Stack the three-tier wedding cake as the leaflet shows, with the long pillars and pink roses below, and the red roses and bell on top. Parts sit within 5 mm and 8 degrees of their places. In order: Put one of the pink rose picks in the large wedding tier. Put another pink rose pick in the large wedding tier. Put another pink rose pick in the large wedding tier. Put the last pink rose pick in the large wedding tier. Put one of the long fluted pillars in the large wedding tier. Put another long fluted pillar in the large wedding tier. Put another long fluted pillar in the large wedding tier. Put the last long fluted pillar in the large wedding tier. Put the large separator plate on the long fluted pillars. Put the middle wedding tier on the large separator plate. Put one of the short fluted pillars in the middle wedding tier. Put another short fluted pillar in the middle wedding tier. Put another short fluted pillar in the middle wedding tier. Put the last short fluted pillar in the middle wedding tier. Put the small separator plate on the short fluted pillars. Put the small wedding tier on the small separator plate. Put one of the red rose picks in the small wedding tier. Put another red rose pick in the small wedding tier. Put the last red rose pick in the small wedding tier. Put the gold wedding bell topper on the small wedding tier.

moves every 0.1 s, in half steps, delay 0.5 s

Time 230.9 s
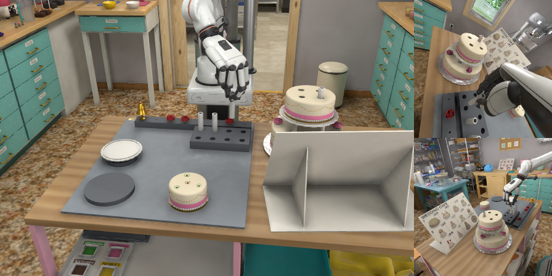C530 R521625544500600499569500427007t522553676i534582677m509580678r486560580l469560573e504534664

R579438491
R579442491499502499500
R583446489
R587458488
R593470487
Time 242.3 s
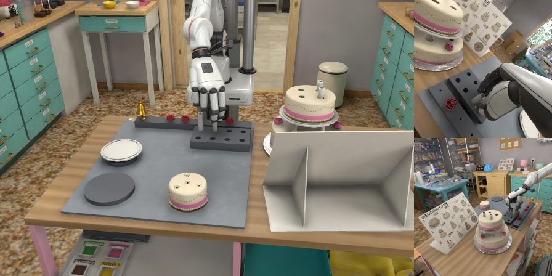C530 R505648547500600500523500403026t521543676i533590678m509590678r486557594l469555584e504533667

Rt500503500i500496500m500495500
Rt500503500i500496500m500495500
Rt500499500i500495500m500499499
Rt500502500i500499500m500498499
Rt501507498i500499499m500497498r500500498l501501498
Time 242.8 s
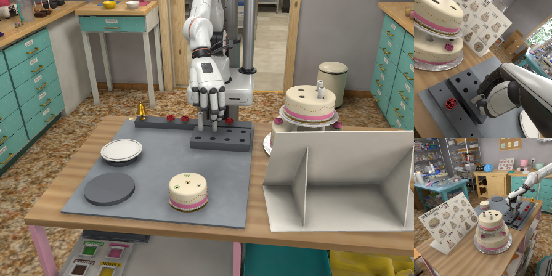C530 R505648547500600500523500403013t521549676i533584678m509582678r486557594l469555584e504533667

Rt501510497i499499498m499496498r500500496l501501496
Rt501507498i499498499r500500496
Rt500507498i499496499r500500496l501501496
Rm500496499r500500496l501501497
Rr500500496l501501497
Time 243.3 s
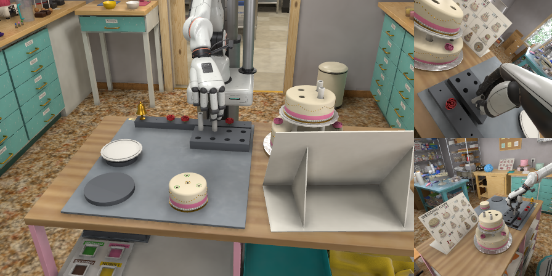C530 R505648547500600500523500403009t521549677i534580678m509579678r486557594l469555584e504533667

Rr500501496l500501497
hold
R500498503r500501496l500501497
R500490503
R499478501r499501497l500501497
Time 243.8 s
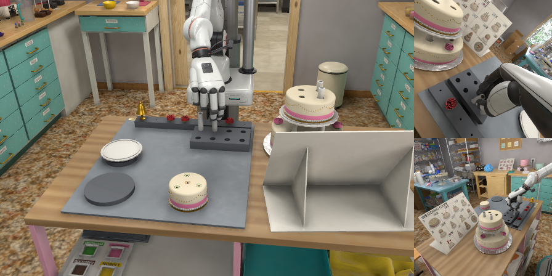C530 R505648547500600500523500403007t522551676i533581678m508578678r486557587l470557578e504533667

R500460500
R501444499r499502499
R513424495
R529412492t500507498r500502499
R552412482t500508498i499495499m500495498
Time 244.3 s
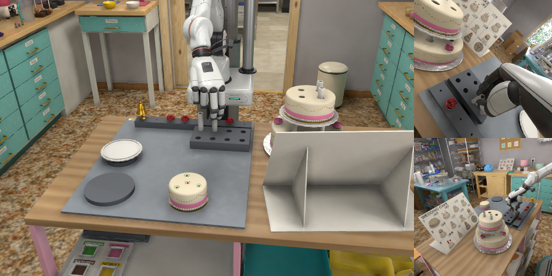C530 R505647547500600500523500403007t522551676i533581678m509578678r486558582l470559574e505533668

R568420476t500509498
R575428474i499495498
R578428474501502499500
R579428472
R579428472499502499500
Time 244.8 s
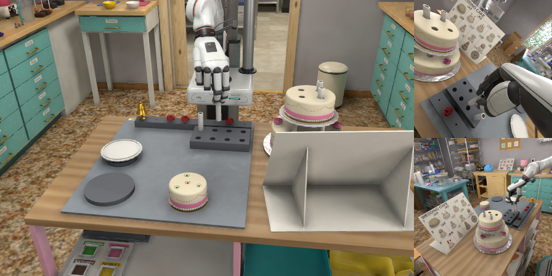C530 R510628546500600500523500403007t521551676i533581678m509578678r486560580l469559573e505533674

R578432474
R580432475
R585442472
R589454470499502499500
R595470467
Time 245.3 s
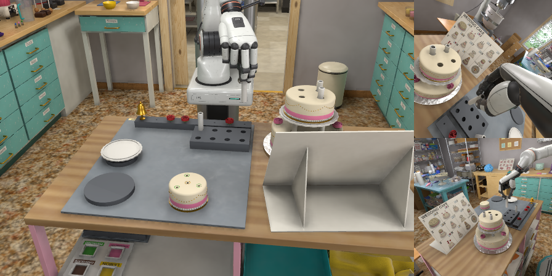C530 R531608538499600501521501402007t521551677i533580678m509578678r486561580l469559572e506533672

R593482469
R581498474
R560512482499502499500
R534524490
R511526497
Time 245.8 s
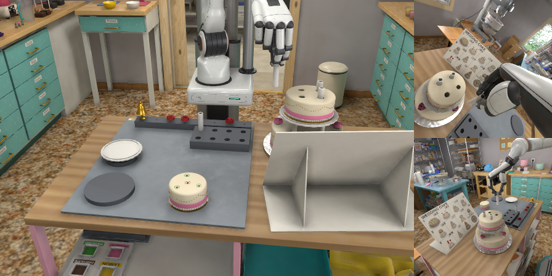C530 R555593530499600500519500402007t521551677i533580678m509578678r486561580l469559572e510534661

R499518501
hold
hold
hold
hold
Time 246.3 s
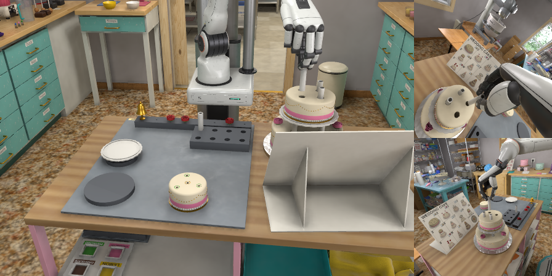C530 R572595524499600500518501402007t521551677i533580678m509578678r486561580l469559572e517538649

hold
hold
R496498504
hold
hold
R499498501
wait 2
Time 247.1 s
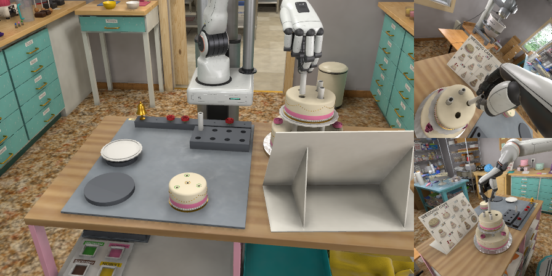C530 R572597524500600500518500402007t521551677i533580678m509578678r486561580l469559572e517538650

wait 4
R500500500501500501500
R500502500
R501504499503500503500
R500502500
R500504500501500501500
R497506500
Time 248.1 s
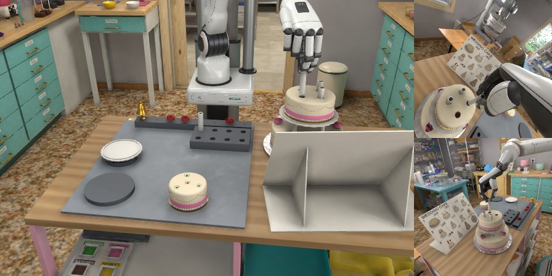C530 R572597524500600500518500402007t521551677i533580678m509578678r486561580l469559572e517537650

R499508501
R499508501
R499506501
R497506503
R497508503
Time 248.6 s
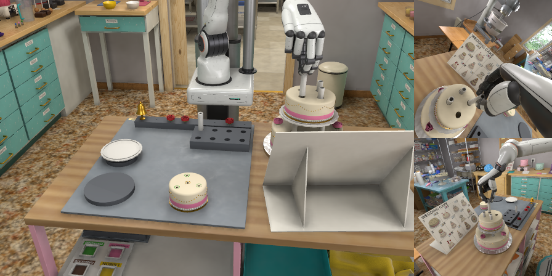C530 R572598524498600502518502402007t521551677i533580678m509578678r486561580l469559572e518538648

R497504503
hold
R497498503t499510497r499501499
hold
hold
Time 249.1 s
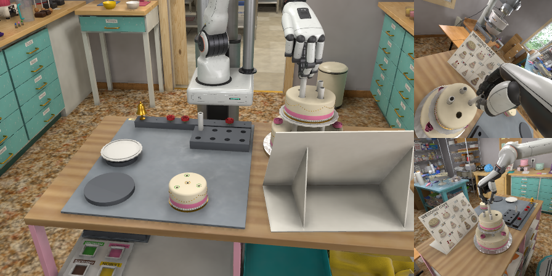C530 R572601523498600502518503402007t521551677i533580678m509578678r486561580l469559572e519538647

R499498501
R499504501
R499516501
R499532504
R499546504
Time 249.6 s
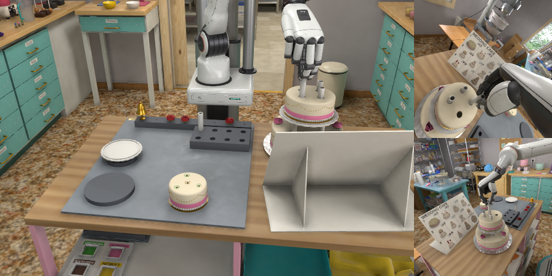C530 R572602524498600502518503402007t521551676i533580678m509578678r485561580l469559572e518538647

R500548503
R499538501500500500500
R499524501t500505499i500498500m500497499
Rt500501500i500499500m500499500
R497500503t500499500i500501500m500501500
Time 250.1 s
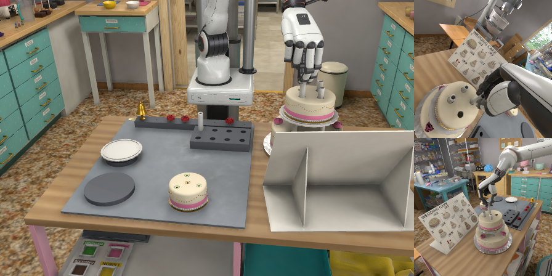C530 R572606523498600502518503402007t521551676i533580678m509578678r485561580l469559572e519538647

Rt500499500i500502500m500502500
Rt500498500i500503500m500503500
Rt500498500i500503500m500503500
Rt500494500i500506500m500509500r500499502l500499502
Rt501496500i500504500r500500505l501497508
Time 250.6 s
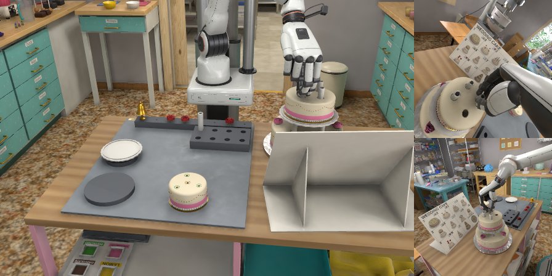C530 R572615523497600502518503402008t521550677i534580678m509578679r485561580l469559572e519539646

Rt501498500i500503500r501498505l500498505
Rr501497509l501497505
Rm500500499l501498504
Rr499501505
Rr499500503
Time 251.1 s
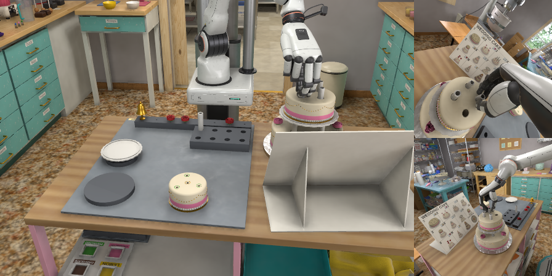C530 R572616523497600503518503402016t520547677i534585678m509583678r485561580l469559573e519539646

Rr500500503l501500502
Rr500499502
R499494501l500501502
R499486501
R497476503
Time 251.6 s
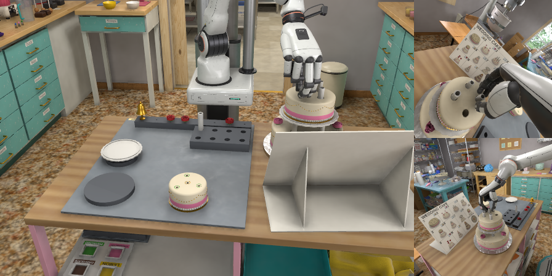C530 R572615523497600503518503402022t521545677i534588678m509589678r486558591l470555582e519539646

R497466503
R494456503
R486450506500504500500
R472460513500512500500t500497500i500503500m500503500
R457486518500520500500
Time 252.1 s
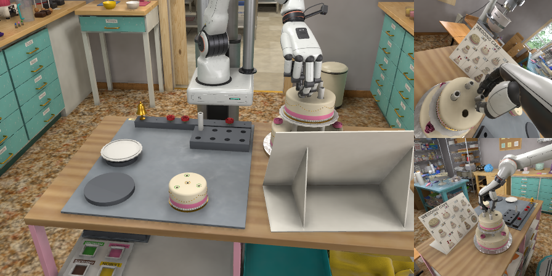C530 R572614523497600503518503402022t521545677i534588678m509589678r486557593l470555584e519539646

R440510524500526500500
R428526529499532501500
R422530532499536501500
R422532532500536500500
R422530532501534501500
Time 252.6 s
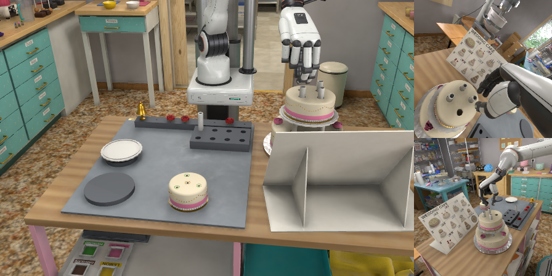C530 R569604524498600502514503401023t521544677i534588678m509589678r486557593l469555584e518538649

R422532532500534503500
R422532532500536503500
R419532532500536503500
R421532530500536503500
R419534532500536503500
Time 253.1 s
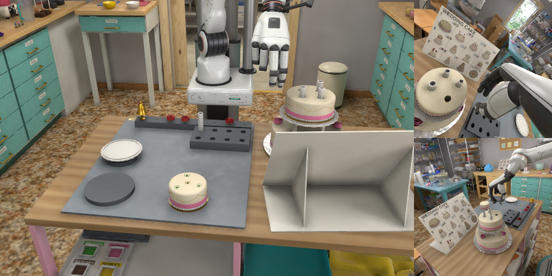C530 R551610532500600502484502401028t521542677i534591678m509591678r486557593l469555584e512535659

R422532532500536503500
R422532532500536503500
R421532530500536503500
R421532530501536501500
R424532530501534501500
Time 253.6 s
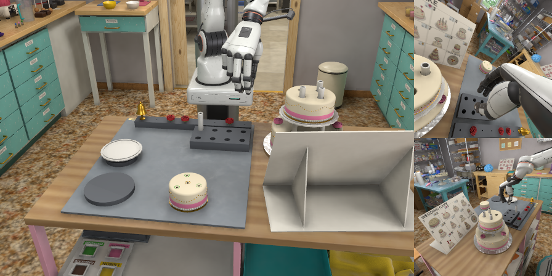C530 R530619540501600501452501412028t521542677i534591678m509591678r486557593l469555584e508533666

R428532529500532503500
R439526525500528503500
R456518519500520503500
R474510511501512501500
R489506506501506501500
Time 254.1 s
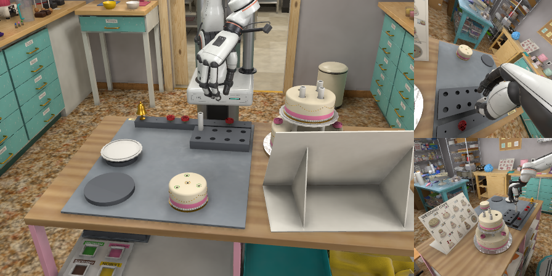C530 R508628548501600500425501434028t521542677i534591678m509591678r486557593l469555584e507533670

hold
hold
hold
hold
hold
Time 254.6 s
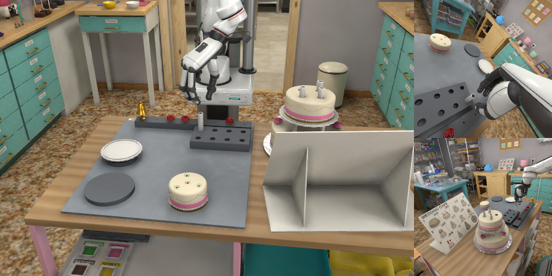C530 R494634553501600500412501452028t521542677i534591678m509591678r486557593l469555584e506533670

hold
R500500500
hold
hold
hold
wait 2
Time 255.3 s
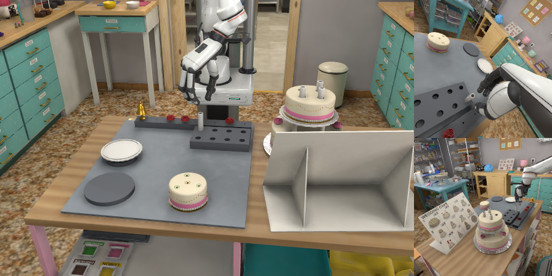C530 R494634553500600500412500452028t521542677i534591678m509591678r486557593l469555584e506533669

R499498501
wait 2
R497508494
R497518486
R495532482
R495540482
R497540489
R500534497
R500528503
R500520503
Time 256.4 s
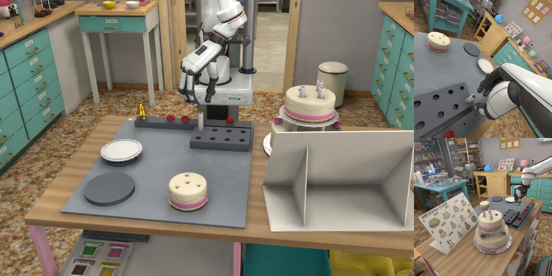C530 R494637552500600500412500452028t521542677i534591678m509591678r486557593l469555584e507533667

R499510501
R499502501
hold
Rt500504500i500497500m500498500
Rt500507500i500495500m500495500
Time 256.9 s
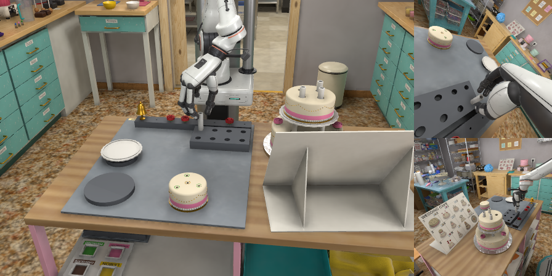C530 R493647549500600500412500452028t521542677i534591678m509591678r486557593l469555584e508534660

Ri500495500
Rt500506500i500495500m500495500
Rt500505500i500495500m500495500
Rt500505500i500495500m500495500
Rt500502500i500497500m500495500
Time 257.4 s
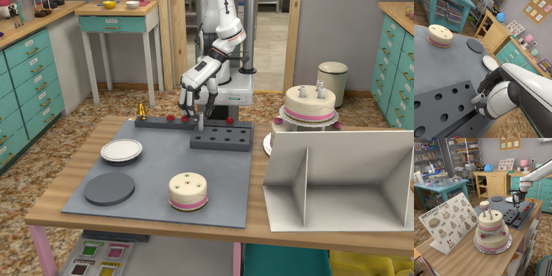C530 R493648549500600500412500452025t521543677i534589678m509590678r486557593l469555584e508534659

Rt500500499i500500499m500495500
Rm500495500
Rt501502500i499498500m500500499
Rt501507499i499496500m500500499
Rt501511498i499495499m500499499r500500496l501501496
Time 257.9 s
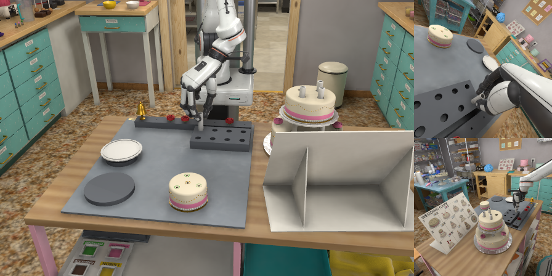C530 R493648549500600500412500452010t521551677i534583679m509582678r486557593l469555584e508534659

Rt501509497
Rm500496499r500500496
Ri499495499r500500496l501501497
Rr500501496l501501497
hold
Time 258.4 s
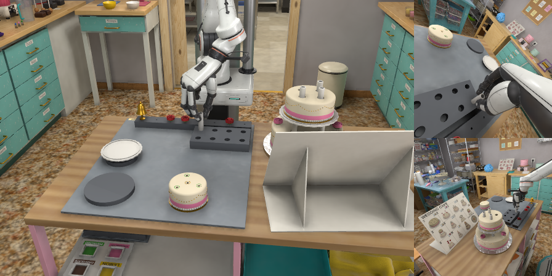C530 R493648549500600500412500452008t521551677i534582679m509580677r486557593l469555584e508534659

R499496501t501508498i499495498r500501496l500501497
R499488501
R499478501r500501496l500501497
R499460501t501509498r500501496l500501497
R501444501
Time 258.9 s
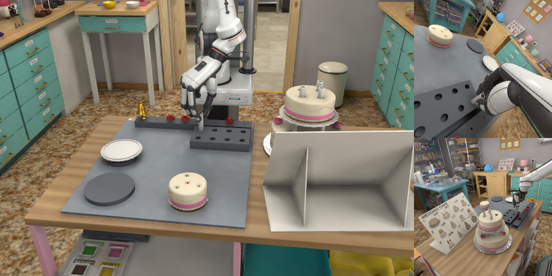C530 R493648549500600500412500452007t521552677i534582679m509579678r486558587l470557578e508534659

R514424499r499502498l500501498
R530410497t502510497i499494498
R551412495m499496498r499502499
R568420491501502501500t502511497
R579426488
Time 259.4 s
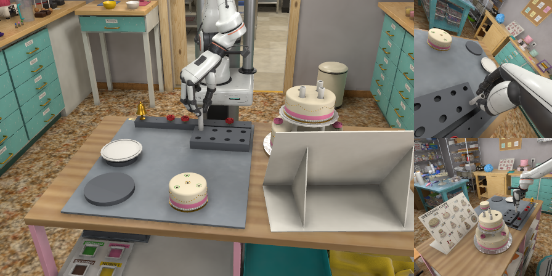C530 R493642549500600500412500452007t521552677i534581678m509579678r486559581l469559574e507534661

R582432488
R586436489i498493498
R589442489501500499500
R592450489501502499500
R596456487
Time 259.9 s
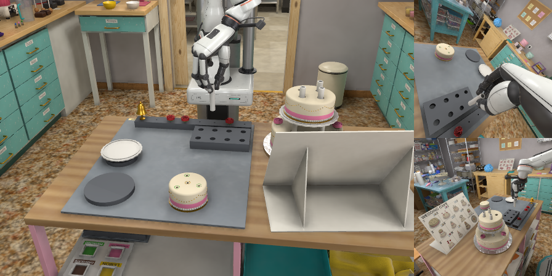C530 R506619547499600499411499454006t521553677i534581678m509579678r485561580l469560572e508533666

R599464487
R601470487
R601474487501502499500
R603474488
R603474488
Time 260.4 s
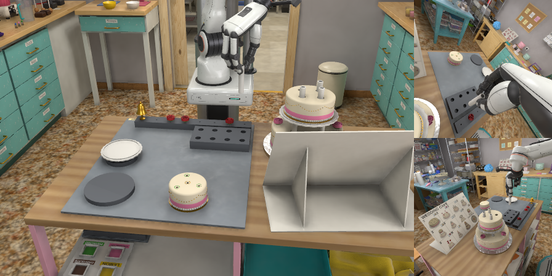C530 R530603544499600499411499455006t521553677i534582678m508579678r485561580l469560572e513535659

R594476489500500497500
R576490491
R558504493500500497500
R534518496
R513526498
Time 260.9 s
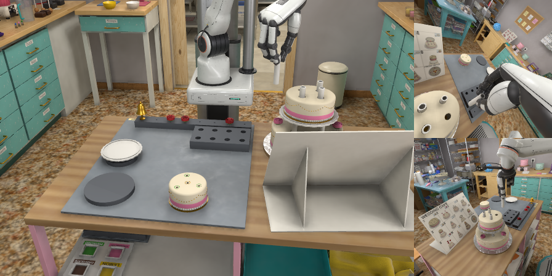C530 R558595541499600500410499456006t521553677i534582678m508579678r485561580l469560572e526540645

R501518501
hold
hold
Rt501506498i499494498m500498499
hold
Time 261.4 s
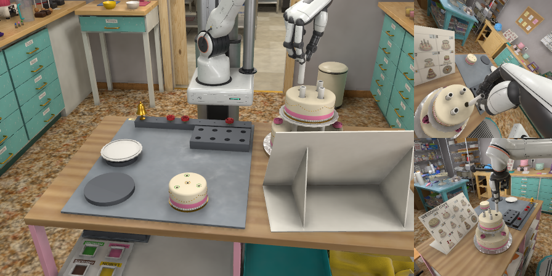C530 R575595538500600500410500456006t521553677i534582678m508579678r485561580l469560572e538549636

hold
Rt501507498
hold
hold
hold
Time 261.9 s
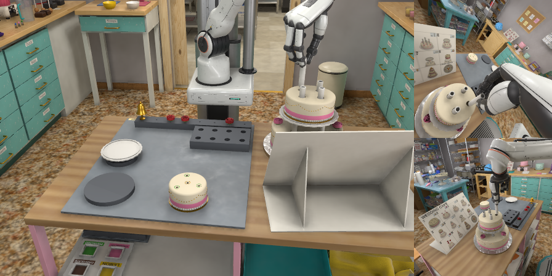C530 R575597538500600500410500456007t520552677i534581678m508579678r485561580l469560572e537548636

hold
R497498503
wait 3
R499502501499500501500
R499508501
R500510500499500501500
R499508501
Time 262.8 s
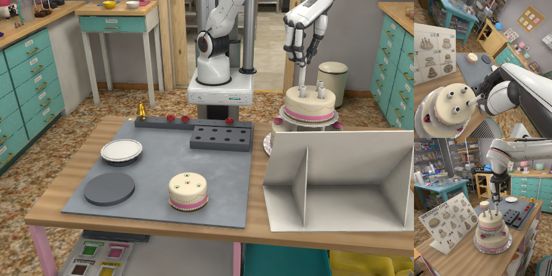C530 R575597538500600500410500456007t520552677i534581678m508579678r485561580l469560572e537548637

R499506501499500501500
R499506501
R499508501
R497508503
R497508503
R497504503
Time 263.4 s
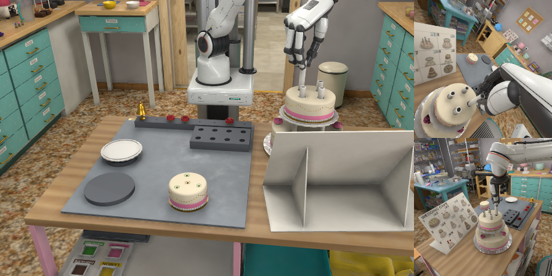C530 R575599538499600499410499456007t520552677i534581678m508579678r485561580l469560572e538548637

hold
hold
hold
R499512501
R497526503
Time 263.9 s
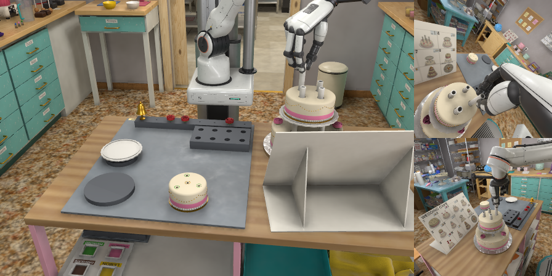C530 R575602538498600499410498456007t520552677i534581678m508579678r485561580l469560572e538548637

R497542503
R497548503t503508498m500499500
R499544501t503509498i498494498m500498500
R499530501t502507498i499495498
R496514502t500502499i500498499m500499499
Rt500499500i500501500m500501499
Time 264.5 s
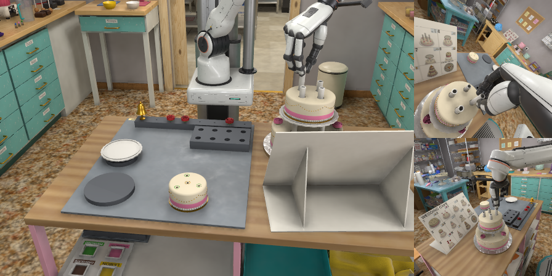C530 R575605538498600499410498456007t520552677i534581678m508579678r485561580l469560572e537548637

R497498503t500499500m500502500
Rt500498500i500502500m500503500
Rt500498500i500503500m500503500
Rt500494500i500506500m500506500r500499502l500499502
Rt501495500m500506500r500500505l500500504
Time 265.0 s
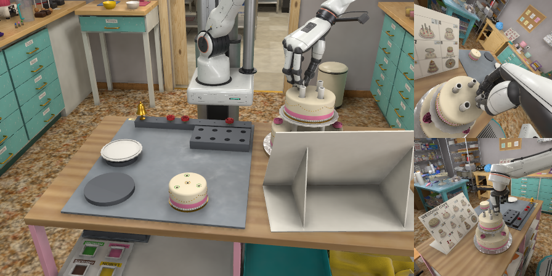C530 R575615538498600499410498456007t520552677i534581678m509579678r485561580l469560572e537548637

Rr500499506l500498505
Rt501499500r500499504l501497508
Rr501496506l501498505
Rr500498506l501500504
Rr500499506l501500502
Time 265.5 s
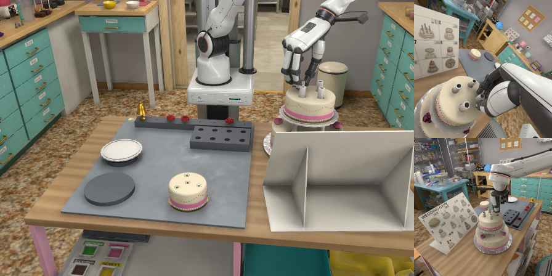C530 R575615538498600499410498456018t520547677i534587678m509585678r485560581l468559573e537548637

Rr500500503l501500502
Rr500500502
Rl500499501
R499496501r500500501l500499501
R499488501
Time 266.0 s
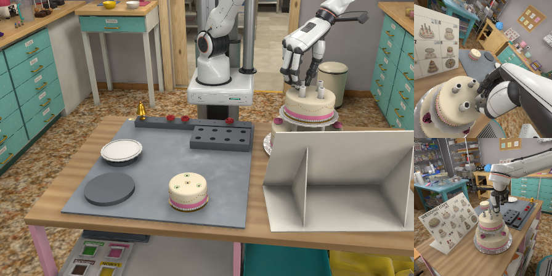C530 R575615538498600499410498456022t521544677i534589678m509588678r486557590l469557582e537548637

R497480503
R497468503l501500501
R499460501
R499464501
R499476501
hold
R497496503
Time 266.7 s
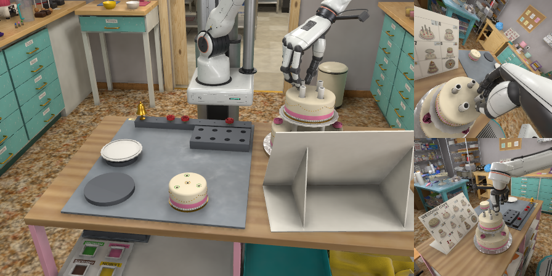C530 R575613538498600499410498456022t521544677i534589678m509588678r486557593l469556584e537548637

hold
hold
hold
Rt500489502i501516501m501507501r500500502
Rt499459502i501549496m501534501r499504521l501498509
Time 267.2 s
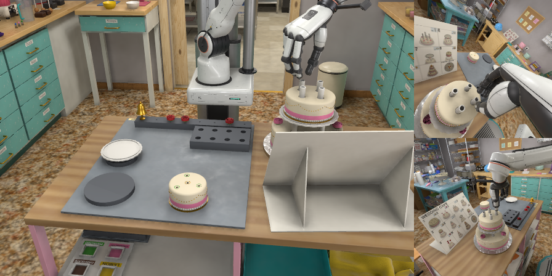C530 R575606538499600499410498456022t521544677i534589678m509588678r486557594l470556585e537548637

Rt499428490i499572484m499568489r495536555l498509541
Rt498422475i498571473m497578476r493591559l491559563
Rt499447475i495543478m496561472r493614529l482611532
Rt498472480i496520487r500583498l486611489
Rt502488489i497511491m499513490r504538488l495561473
Ri499507494r504517490l503517484
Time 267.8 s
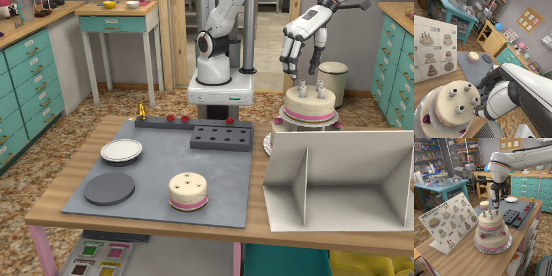C530 R575606538498600499410498456075t520519680i535621678m510609679r486558607l471554591e537548637

Rl502507491
R496498502t501502501i500497504m500497504r500501501l503497503
R483502501t500509506i500490510m500491510r500491510l503492509
R466508499t500511511i500488513m500488513r500489512l503488513
R440516494499496499500t500512511i500487512m500487512r500489511l501488511
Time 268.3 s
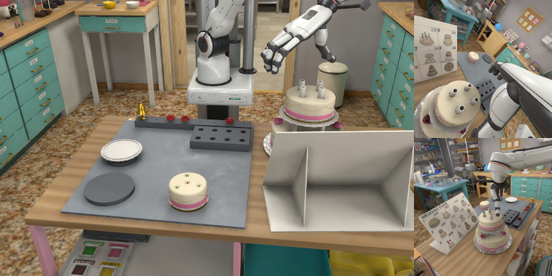C530 R575606538498600499410498456136t520448650i530682649m506685649r482677649l454674623e537548637

R420522492t500510508i500487511m500487511r500488510l500488510
R408526491500496500500t500512507i500486510m500487510r500488510l500489509
R403528490500494500500i500487509m500487509r500488509l500495504
R398530490500494500500m500489507r500490507l500497502
R398528490499494501500t500502501i500495503m500494503
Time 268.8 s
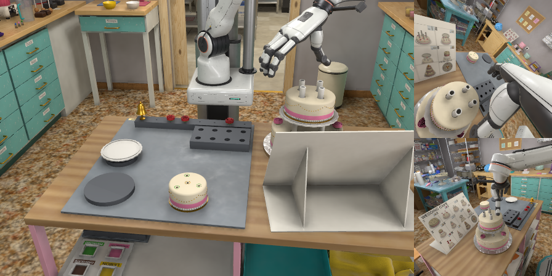C530 R570608537499600499410498456136t521457658i530674659m506675660r483675655l460665632e535547638

R398528490499494501500t500502501i500497502m500497502
R399528492499496501500t500505503
R398530490499496501500t500506504i501500500
R400530490499494501500t500502500i500497501m500498500
R400528490499494501500t500502501i500499500m500499500
